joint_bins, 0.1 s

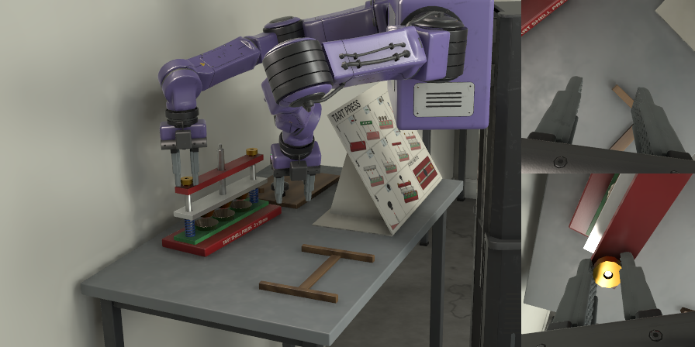R joints 79 7 90 64 50 101 107, 558 14 160, 0 0 -100, -99 -17 0, 26. L joints 94 44 57 133 49 50 7, 332 40 134, 9 -41 -91, -98 -22 0, 50. Torso joints 830. Base. Camera 234 1738 723, 9 -95 -30, -100 -8 -4

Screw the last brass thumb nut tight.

125 127 133 126 123 131 164 0 128 128 128 128 129 128 127 135 128 128 128 128
